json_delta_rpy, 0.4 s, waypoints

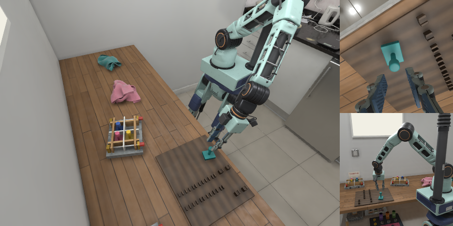R 429 333 118, 31 -14 -94, 41 91 0, 38. Camera 855 566 765, -42 -55 -72, -80 60 2

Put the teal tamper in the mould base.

{"arm": {"position": {"x": -0.5, "y": -1.4, "z": -39.1}, "rotation": {"roll": 0.2, "pitch": 0.1, "yaw": 0.5}}}
